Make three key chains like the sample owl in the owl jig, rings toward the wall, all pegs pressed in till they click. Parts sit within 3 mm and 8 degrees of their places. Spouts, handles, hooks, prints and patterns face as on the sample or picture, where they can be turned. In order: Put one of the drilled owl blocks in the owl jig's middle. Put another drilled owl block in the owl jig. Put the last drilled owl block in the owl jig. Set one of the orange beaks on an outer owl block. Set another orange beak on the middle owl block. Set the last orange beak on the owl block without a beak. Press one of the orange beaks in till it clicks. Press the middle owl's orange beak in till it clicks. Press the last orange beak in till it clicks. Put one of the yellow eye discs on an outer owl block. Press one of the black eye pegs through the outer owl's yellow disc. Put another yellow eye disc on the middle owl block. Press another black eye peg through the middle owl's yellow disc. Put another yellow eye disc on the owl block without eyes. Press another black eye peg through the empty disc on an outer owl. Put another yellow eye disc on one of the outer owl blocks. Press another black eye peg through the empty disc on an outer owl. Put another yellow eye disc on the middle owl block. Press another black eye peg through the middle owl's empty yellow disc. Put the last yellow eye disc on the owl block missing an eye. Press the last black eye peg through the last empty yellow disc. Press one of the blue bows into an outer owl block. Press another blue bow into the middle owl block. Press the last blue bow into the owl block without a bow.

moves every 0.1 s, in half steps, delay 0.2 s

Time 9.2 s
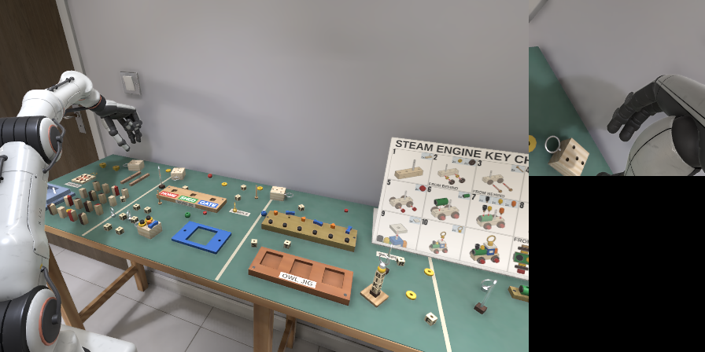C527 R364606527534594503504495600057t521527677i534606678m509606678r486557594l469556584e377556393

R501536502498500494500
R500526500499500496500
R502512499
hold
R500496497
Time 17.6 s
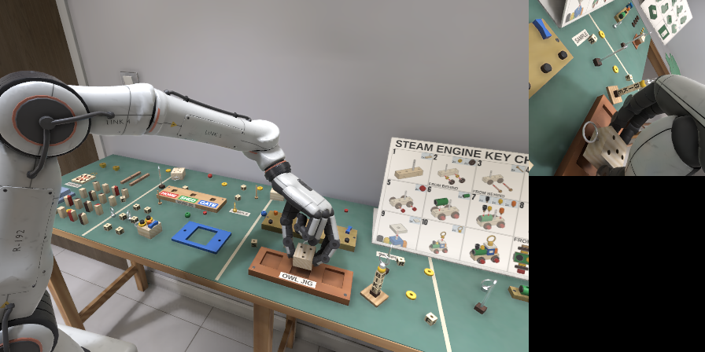C527 R526619381491593464593495464040t521537677i533598678m509598678r485561579l469559572e425526347

hold
hold
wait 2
R496500501
hold
hold
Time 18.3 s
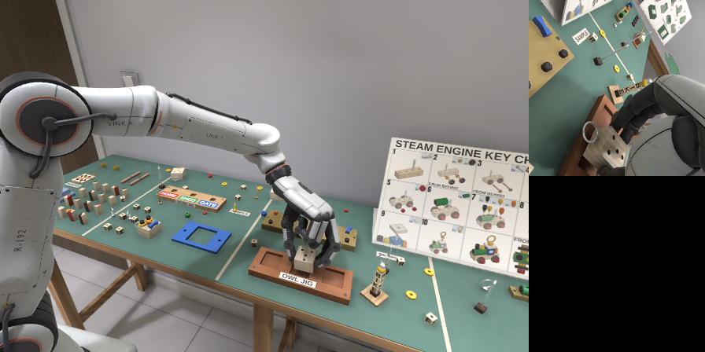C527 R526619381492593464593495465040t521537677i533598678m509598678r485561579l469559572e425526347

Rt500515497i500494499
hold
hold
R496500498502502499500
R490500497502502496500
R489500495
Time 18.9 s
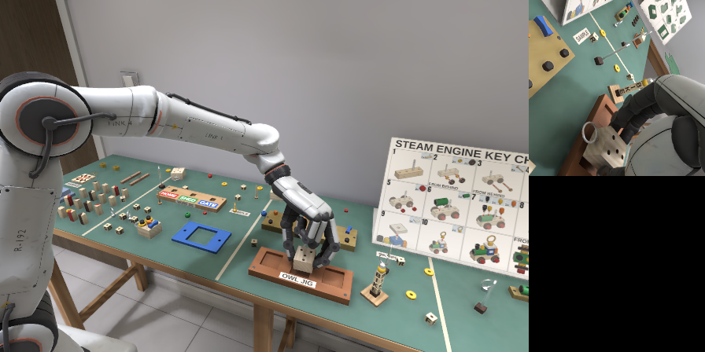C527 R526619382492593464593495464040t521537677i534598678m509598678r485561579l469559572e425526347

R489500495502500496500
R492504496
R496506498
R497506500
R497504500
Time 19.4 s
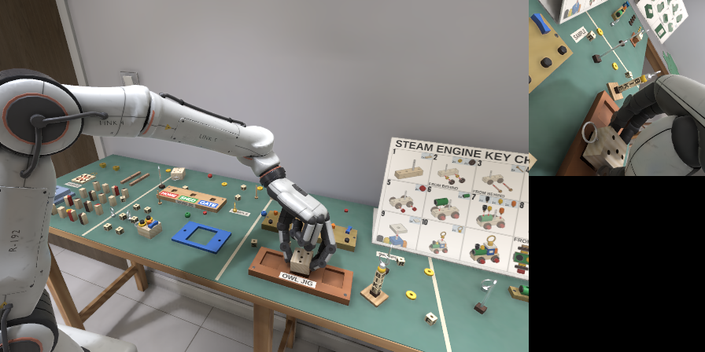C527 R524620381494594465593492464040t521537677i534598678m509598678r485561579l469559572e423525346

R496500498
R495500496498500501500
R496502498498500504500
R498504501496500508500
R501506502497500510500
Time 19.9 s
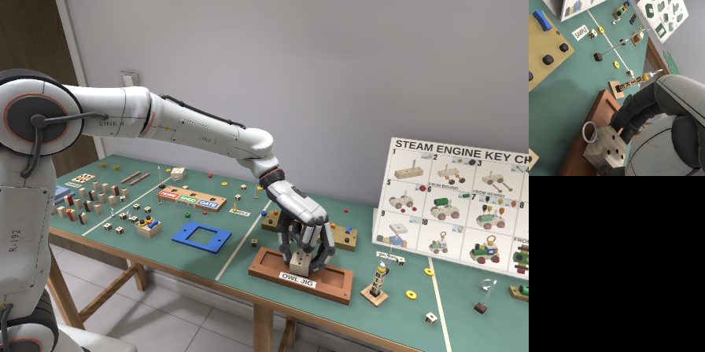C527 R524621380493593464593493464040t521537677i534598678m509599678r485561579l469559572e423525346

R501508502497500507500
R501506502498500504500
Rt502514497i499493498m499489496
R498504501
hold
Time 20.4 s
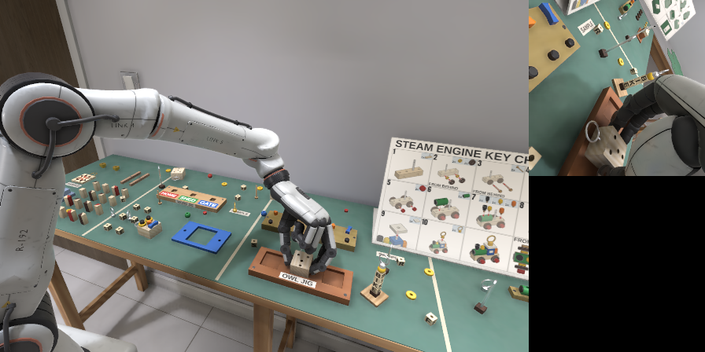C527 R524622381488592462593497464040t520537677i534598678m509599678r485561579l469559572e426527348

hold
R500498500
R499490498
R497486500
R499484498
